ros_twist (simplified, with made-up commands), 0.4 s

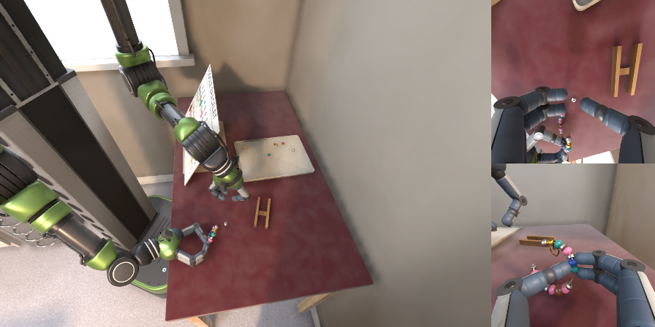R 452 -103 50, 92 37 -12, 38 -92 7, 5, tips 0 -11 128, 12 10 130, -12 11 130. L 456 47 86, 0 0 -100, 100 -1 0, 16, tips 0 18 130, 12 -16 130, -12 -16 130. Base. Camera 625 -303 732, -20 61 -77, 94 35 2

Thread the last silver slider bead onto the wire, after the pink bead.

right_twist: {linear: {x: -0.005, y: -0.026, z: -0.004}, angular: {x: 0.07, y: -0.05, z: 0.05}}
right_gripper: {position: 0.000}
right_thumb: {thumb_x: 0.000, thumb_y: 0.000, thumb_z: 0.000}
right_index: {index_x: 0.000, index_y: 0.000, index_z: 0.000}
right_middle: {middle_x: 0.000, middle_y: 0.000, middle_z: 0.000}
left_twist: {linear: {x: 0.000, y: 0.000, z: 0.000}, angular: {x: 0.00, y: 0.00, z: 0.00}}
left_gripper: {position: 0.016}
left_thumb: {thumb_x: 0.000, thumb_y: 0.000, thumb_z: 0.000}
left_index: {index_x: 0.000, index_y: 0.000, index_z: 0.000}
left_middle: {middle_x: 0.000, middle_y: 0.000, middle_z: 0.000}
cmd_vel: {linear: {x: 0.000, y: 0.000}, angular: {z: 0.000}}
